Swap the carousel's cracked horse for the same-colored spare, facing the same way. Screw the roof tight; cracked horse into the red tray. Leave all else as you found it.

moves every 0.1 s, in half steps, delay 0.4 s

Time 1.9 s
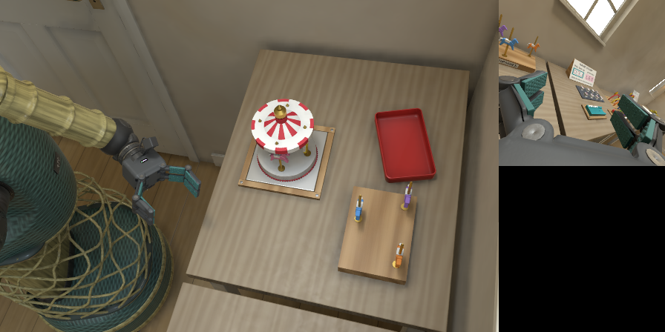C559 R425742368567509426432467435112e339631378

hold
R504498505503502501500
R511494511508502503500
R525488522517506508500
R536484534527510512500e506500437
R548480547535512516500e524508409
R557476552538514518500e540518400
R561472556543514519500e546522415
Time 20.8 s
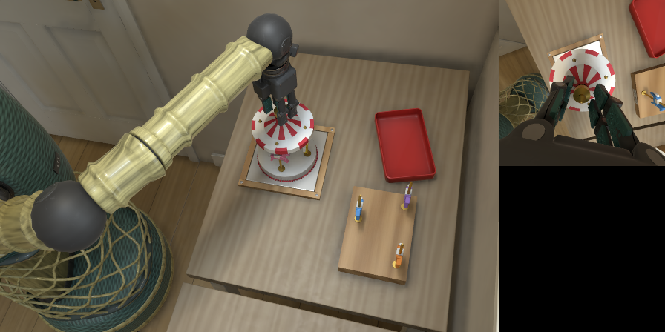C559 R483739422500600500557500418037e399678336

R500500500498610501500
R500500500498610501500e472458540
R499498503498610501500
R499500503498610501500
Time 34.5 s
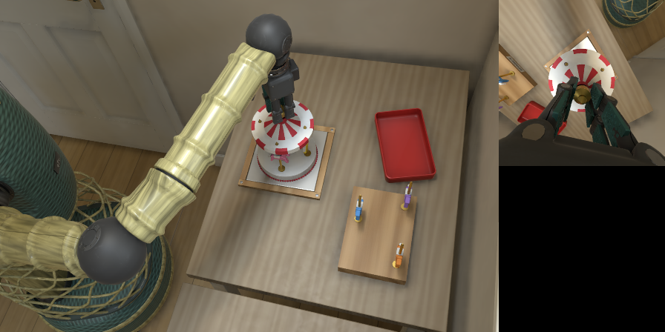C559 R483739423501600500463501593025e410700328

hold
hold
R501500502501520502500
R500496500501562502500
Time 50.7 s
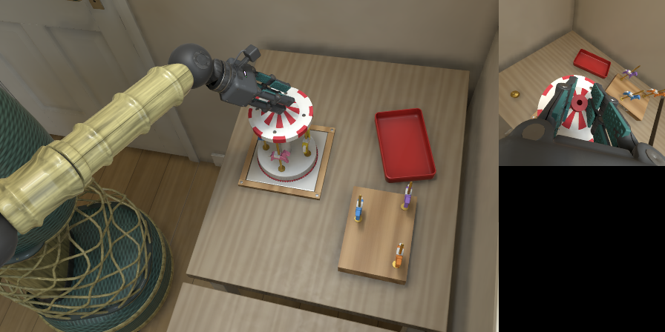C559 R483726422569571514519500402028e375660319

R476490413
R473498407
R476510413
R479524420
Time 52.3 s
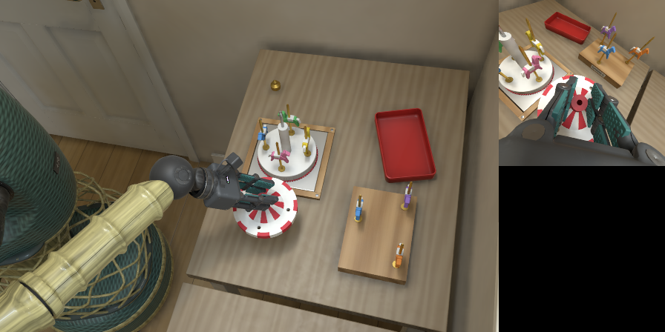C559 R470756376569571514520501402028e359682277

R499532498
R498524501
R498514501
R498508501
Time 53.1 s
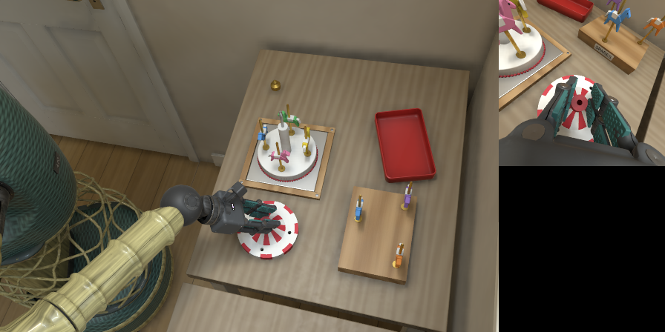C559 R469776372568572514520501402028e363692273

hold
hold
hold
hold
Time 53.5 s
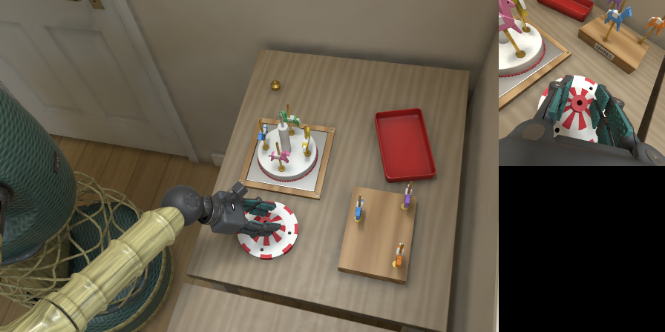C559 R469777372568572514520501402049e364692273

hold
hold
R499498503
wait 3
R498496501
R496490500
R496480500
R494470502500500500486
R492460512
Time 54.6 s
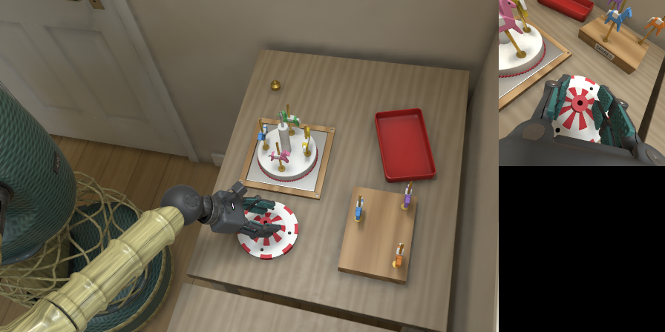C559 R469777372568572514520501402050e364692273

R489456524
R490454543498500501500
R491454560
R492454577
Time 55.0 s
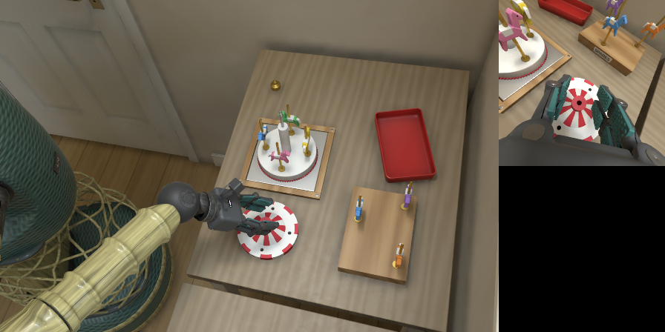C559 R468772372568571514520501402042e362690273

R489454587
R490454589
R491454591501498502500
R491454591
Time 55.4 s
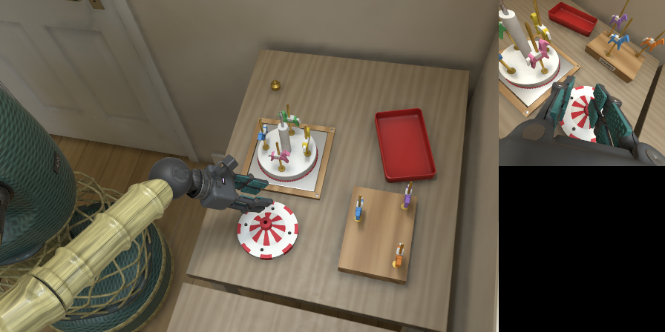C559 R466762383568572514520500402036e362682279

R492456588
R492460584498498501500
R492466577
R494482561501500502500
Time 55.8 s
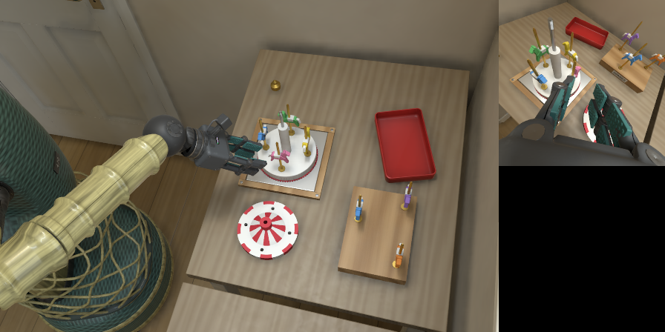C559 R464752402568572514520500402036e367671294

R495496544
R498510525
R500518511
R500518504
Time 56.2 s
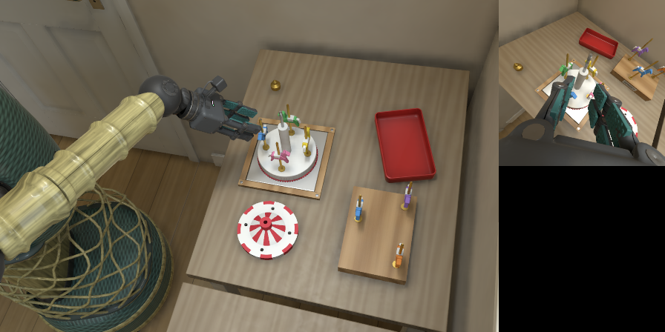C559 R463743420567573514521500402036e371662310

R499514503
R498508501
hold
hold
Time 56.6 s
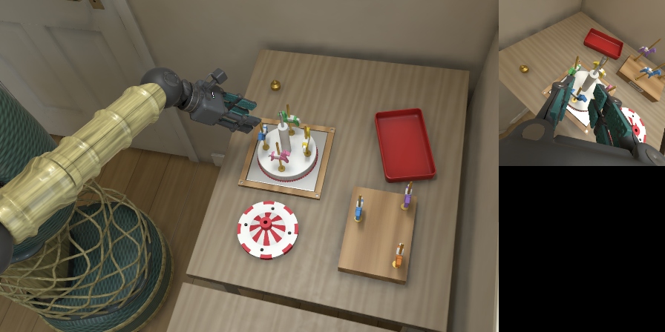C559 R462746424567573514520500402036e373661316

R500500500
hold
hold
R501506502500500500488
R503512503
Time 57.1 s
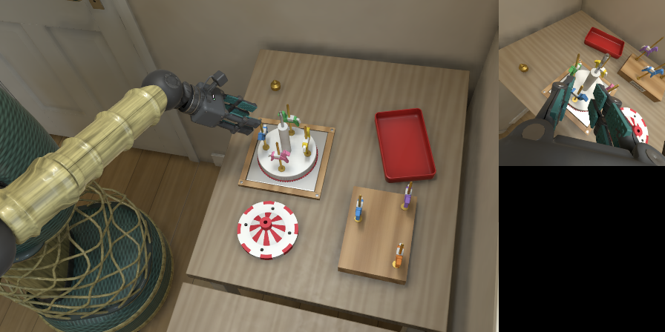C559 R462748424567573514521500402036e374661316

R505520502
R506526504
R506528504
R508524503
R507518501
R506514499
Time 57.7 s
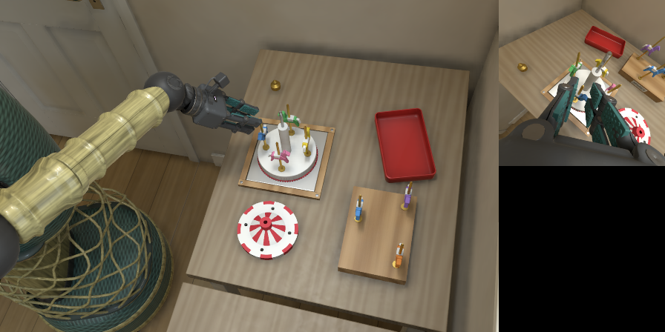C559 R463750425567573514520500402024e376662317

R504510500
R503506501
R501502502
hold
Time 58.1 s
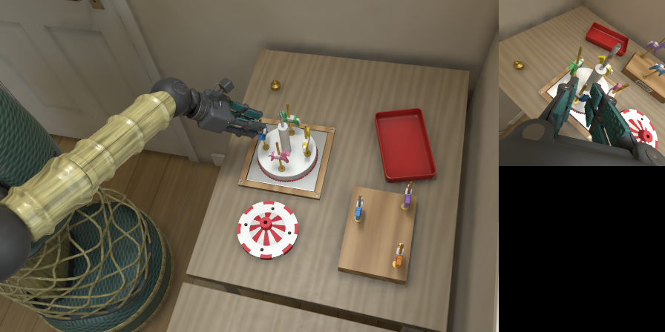C559 R464755425567573514521500402024e379664318

R501500502500500500476
hold
hold
hold
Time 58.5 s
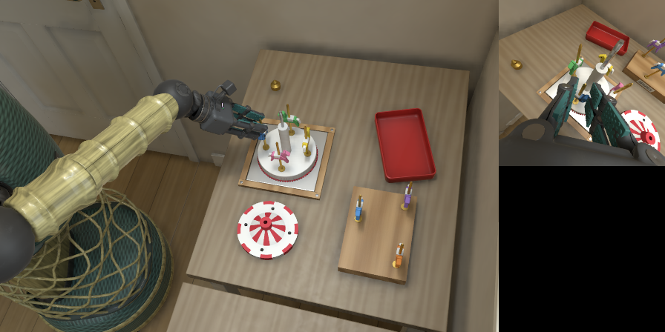C559 R465757425567573514521500402024e380664319

hold
R501500502502500499500
hold
hold
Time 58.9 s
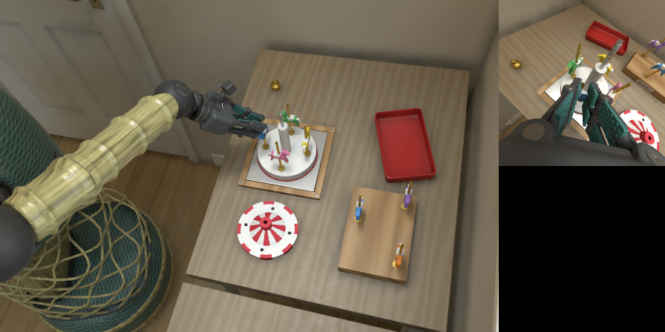C559 R465757425567573514521499402014e380664319

hold
R501498502
R500490500
R500478500
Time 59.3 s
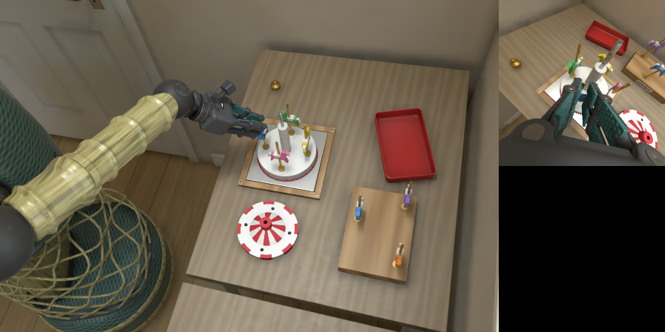C559 R465757425567573513521499402009e379664319

R500466500
R501452502503504501500
R504438500508508503500
R509424501513512505500
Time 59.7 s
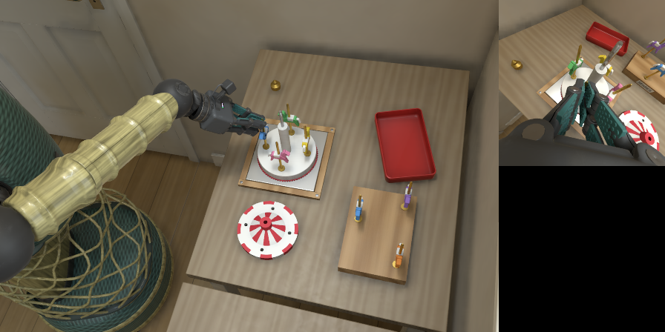C559 R465756425567573514521500402005e379664319

R513414499518516506500
R517406499523520508500
R520404500525522509500
R527408497525524509500
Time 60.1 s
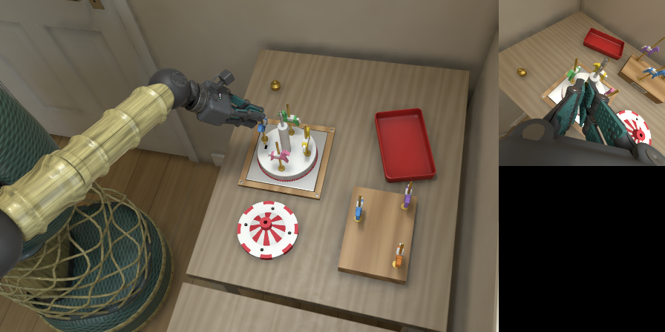C559 R466746425567573514518503402005e375662317

R538422497525526509500
R555442496527526508500
R571462493527526508500
R587480491527526508500
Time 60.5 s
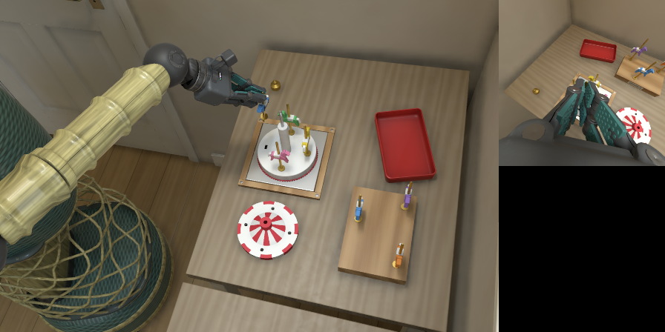C559 R469726425564575517503520402005e371660314

R596494491525524509500
R603500491525524509500
R605502490527526508500
R604502488527526506500
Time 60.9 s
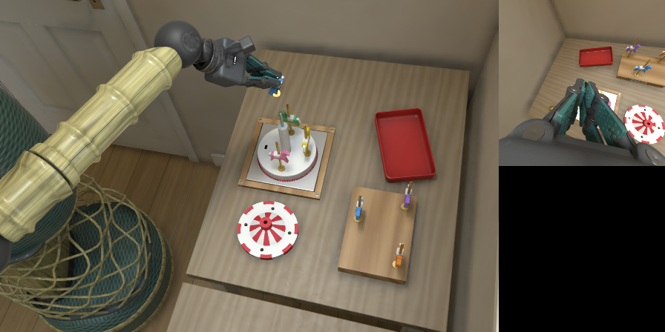C559 R481713424563575519482538409005e374661316

R600504490527526506500
R593516493527526506500
R586532492527526508500
R573552493527526508500
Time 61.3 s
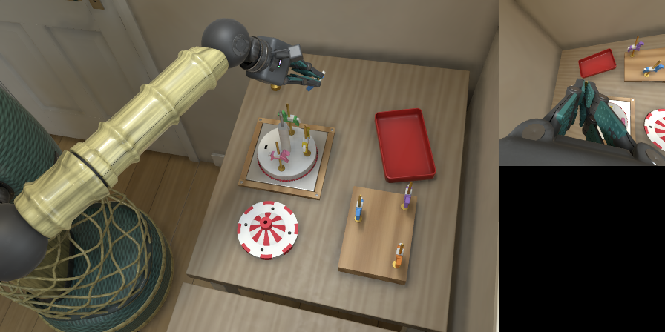C559 R503712421561576523463553424005e384668321

R563568495527526508500
R555582496527526506500
R549590497527526508500
R546594496527526508500
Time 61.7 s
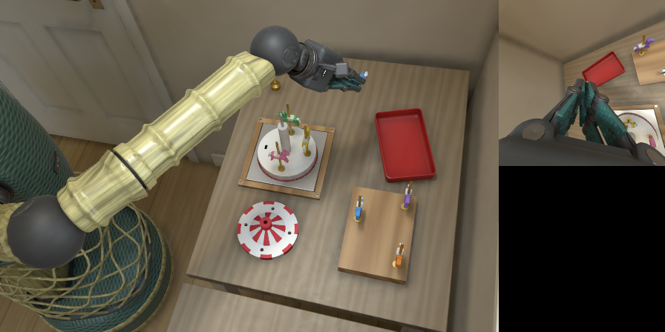C559 R523715419561575526446563444005e395676328

R546594496525526509500
R545594498525526509500
R544590496525524509500
R537584495522520506500
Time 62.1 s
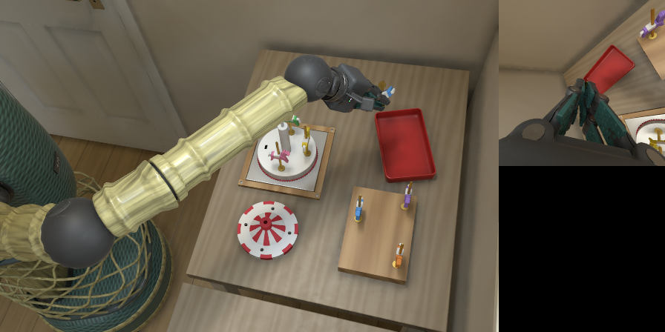C559 R536732418561573530433568470005e403686330

R529574496517516504500
R517558499511512504500
R509542501505506502500
R504526500
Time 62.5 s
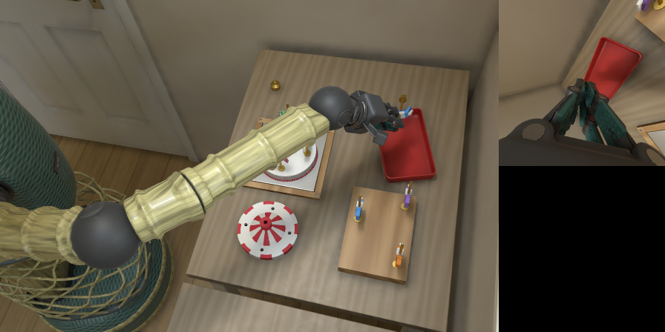C559 R546753417562571532425566497005e410696333

R500514500
R498506501500502500500
hold
R499498503500500500500
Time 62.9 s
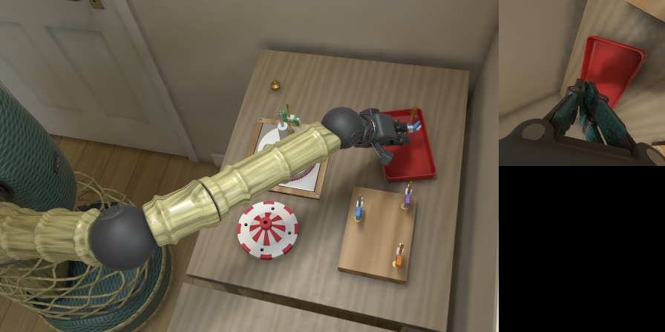C559 R551766417563570533424564510005e414703335

hold
hold
hold
R498504501
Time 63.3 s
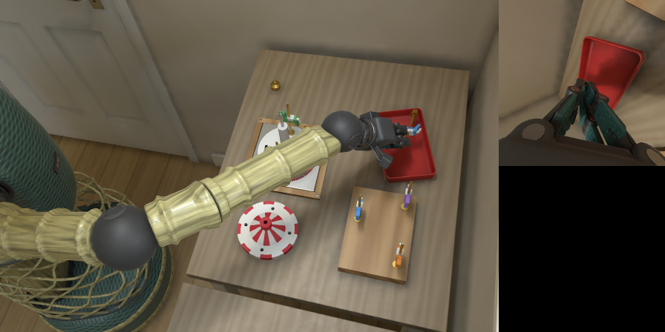C559 R551768416564570533424564511005e414703335

R498510501
R498522501500498500500
R499530503
R499534503
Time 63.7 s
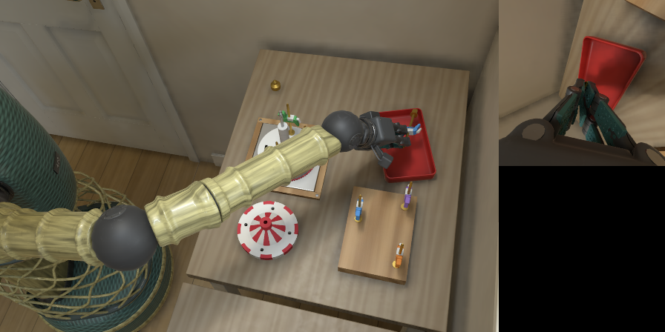C559 R551768417563570533424564511005e414704335

R499532503500498500500
R497526503
R498520501
R500514500
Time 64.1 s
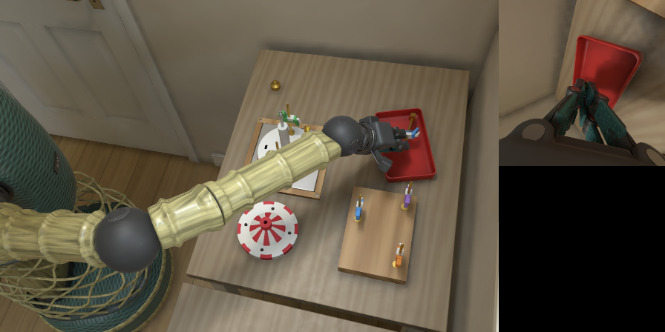C559 R551773417563570534424564510005e415705335

R500508500
R498504501
R498500501500500500511
hold
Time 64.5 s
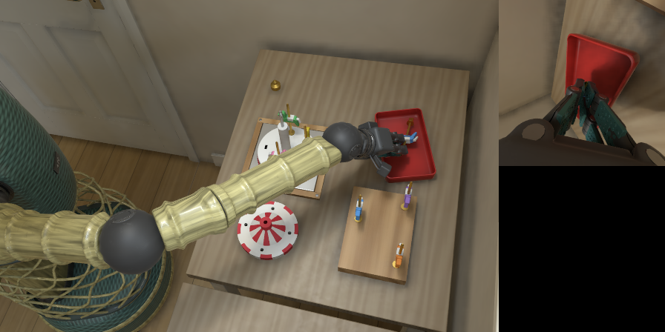C559 R550779417563570534424564509005e416708335

hold
hold
hold
hold
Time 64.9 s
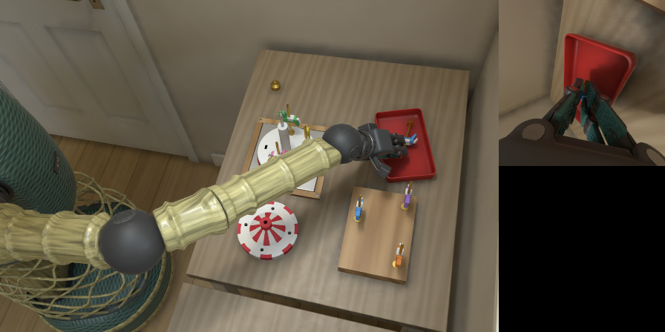C559 R550780417563570534424564510016e416708335

hold
R500494500
R500488500
R498476501
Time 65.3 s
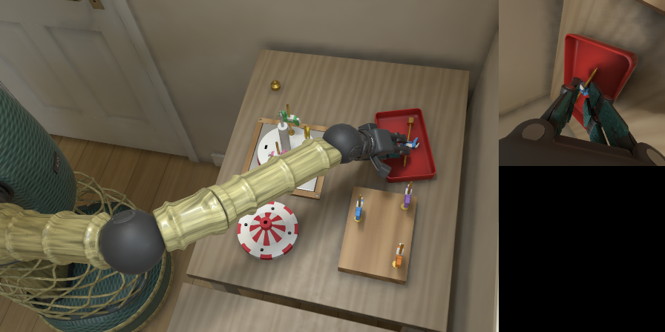C559 R550780417563570534424564509017e416708335

R498466501
R497456497497498499500
R494450492492494497500
R485448480483486496500
R475448467471478493500
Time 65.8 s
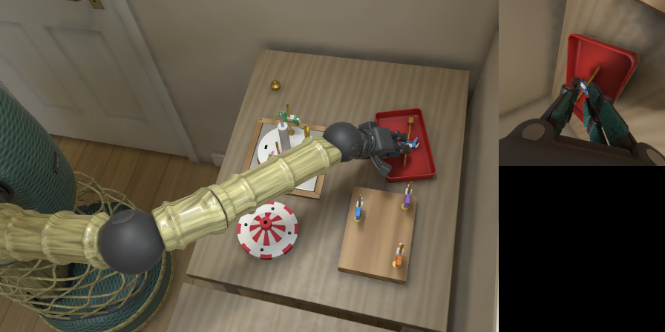C559 R550777417563570534424564510017e416707335

R466452451457470490500
R457454440447462488500
R452456434442458488500
R450456430438456487500
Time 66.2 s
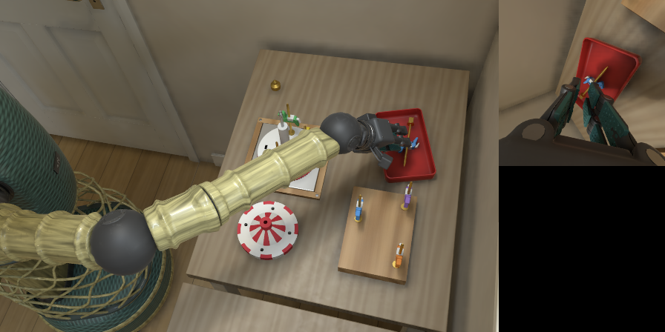C559 R549767415562571533424566501017e413703332

R452456429436454488500
R452456429436454488500
R452454429437456486500
R452456429437456486521
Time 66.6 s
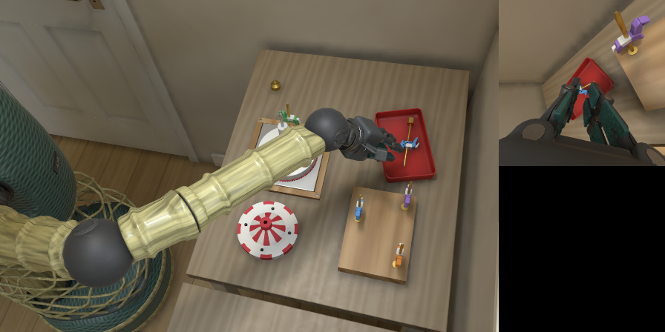C559 R540757402561576522436564458017e406694324

R455462436443460489500
R461474445450466491500e452466470
R474490459464474492500
R483504475474482496500
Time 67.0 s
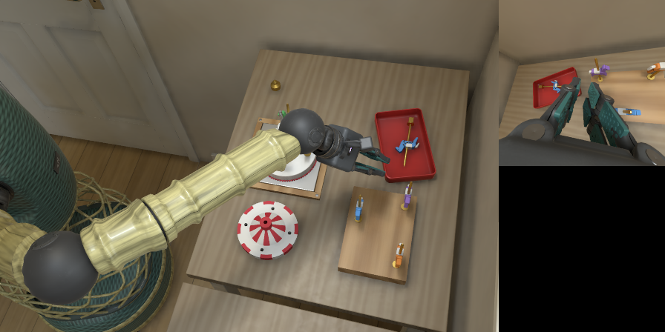C559 R530748387565576506463538415017e395684315

R490518487487492499500
R496522495496498500500
R499518498
R500510500
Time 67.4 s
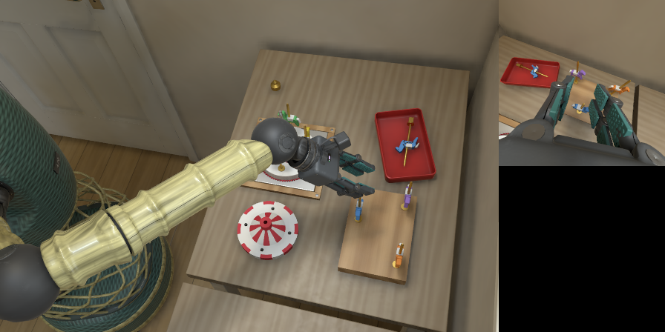C559 R522742375570571497490506401038e385677308

hold
R499500503
hold
hold
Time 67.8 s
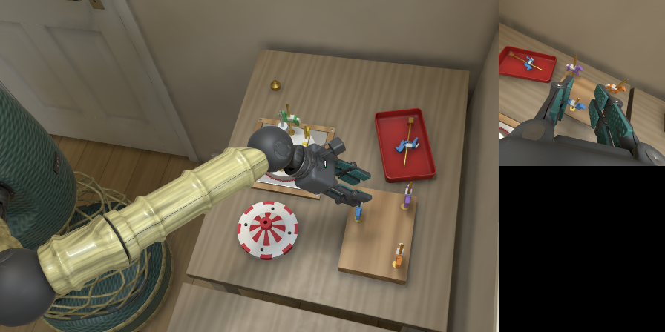C559 R520745373571570496493500400038e385678306

hold
R501504502500500500486
R503510501
R507520501
R509526501
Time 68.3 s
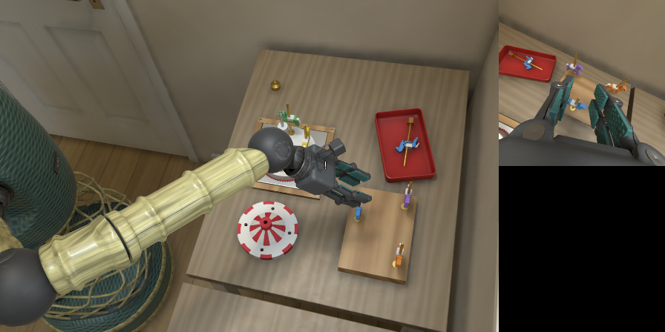C559 R520746373571571495493500400038e385678307

R509526501498498501500
R507522501
R507516501499500498500
R507514501
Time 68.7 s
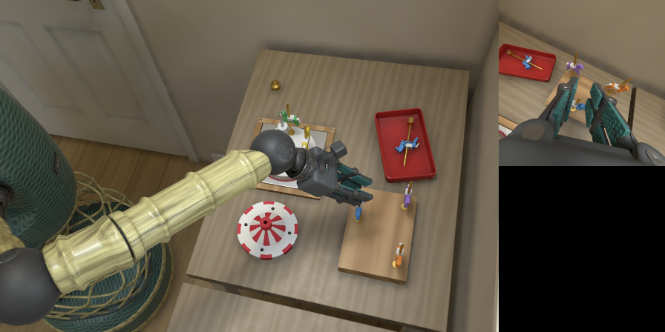C559 R521749373571571495493500400024e386679307

R504510500
R503506501
hold
hold
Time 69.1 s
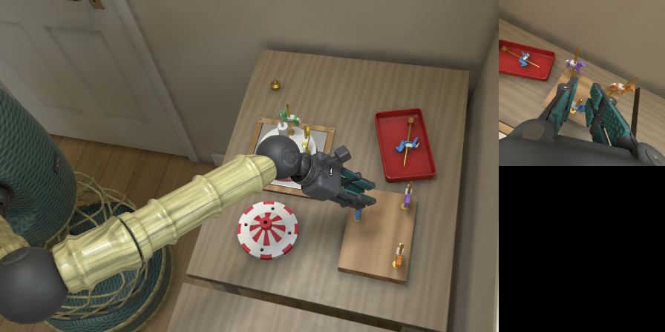C559 R523754373571570495494500400024e388680308

R498500501500500500476
hold
hold
hold
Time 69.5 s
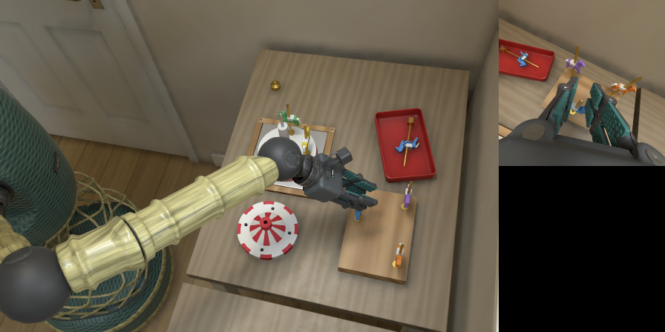C559 R524755373571570495494500400024e389681308

hold
hold
R501494502
R501490502
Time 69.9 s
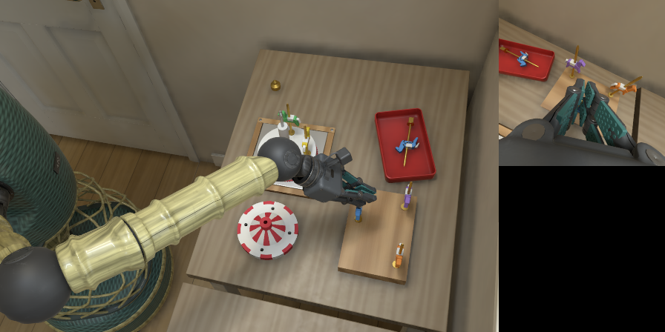C559 R524755373571570495494500400005e389681308

R498480501
R496472502
R495458504
R493446509
R485432515
R478422520
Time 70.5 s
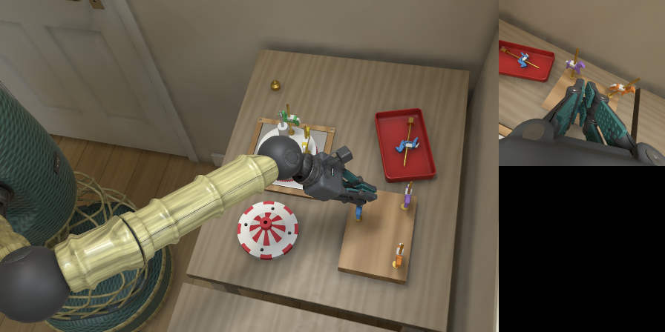C559 R524753373571570495494500400005e388681308

R474414526
R471408530
R470406530
R468404531
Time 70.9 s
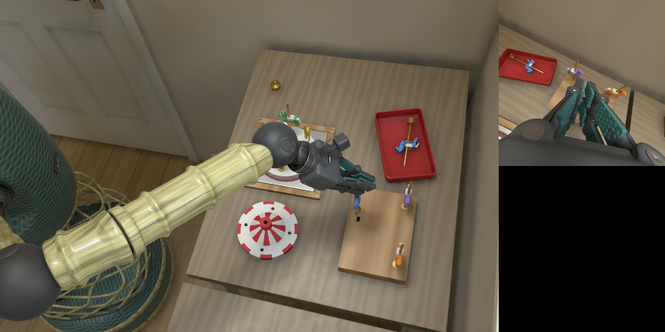C559 R523744374571570495494500400005e385677309

R468404533
R468410533
R463420540
R456434545
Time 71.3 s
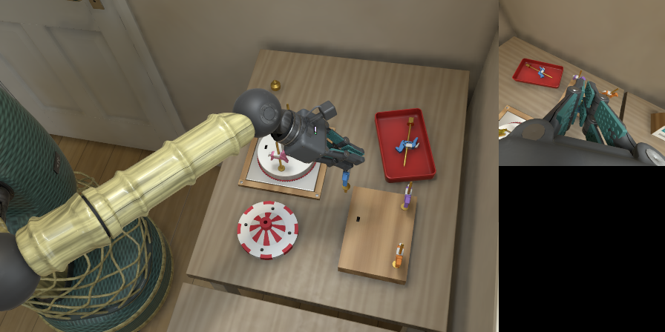C559 R517725379571570495494500400005e380670311

R447454553
R439474561
R431488569
R429496572
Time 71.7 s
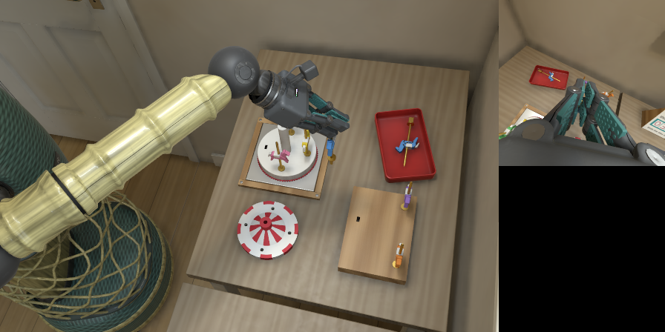C559 R509703388571570495493500400005e375663314

R426500575
R427502575
R434514565499498503500
R443530555
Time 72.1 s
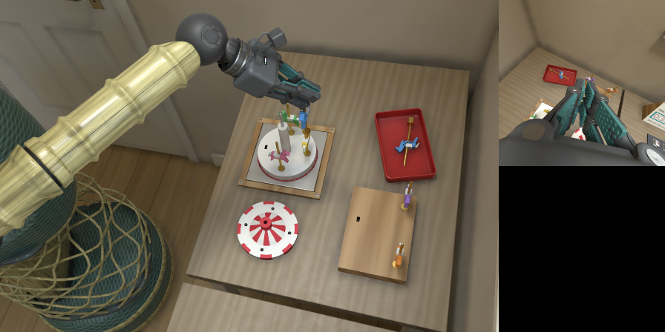C559 R498697399571570495493500400005e369656319

R459552541
R470570532
R481588521
R488598512
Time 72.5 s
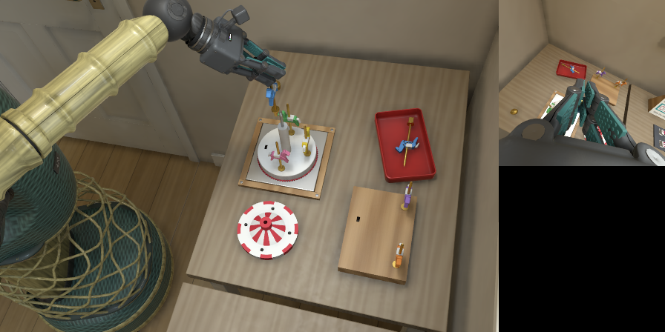C559 R482697415571570495493500400005e364650325

R491602508500500500500
R491598510
R491590510
R492578508
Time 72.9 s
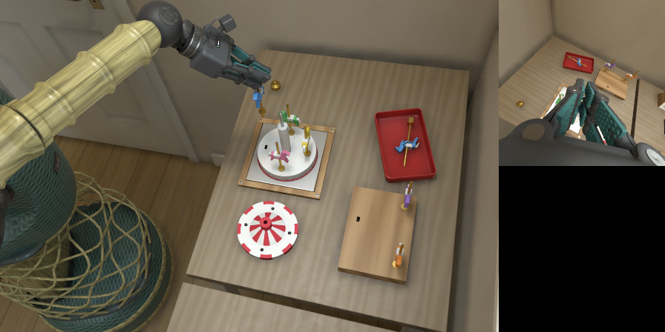C559 R474709423571570495494499400005e365649329

R494564502
R496550502
R497534503
R499520503
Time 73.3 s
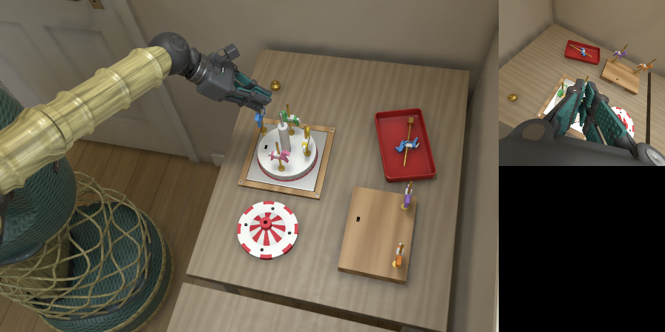C559 R471734426571570495494499400005e370651333

R500512500
hold
R500502500
R498500501500502500500
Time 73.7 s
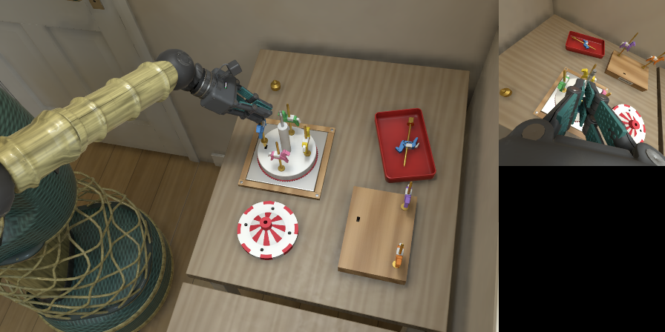C559 R470745426571570496494499400005e374653335

hold
R500500500
hold
hold
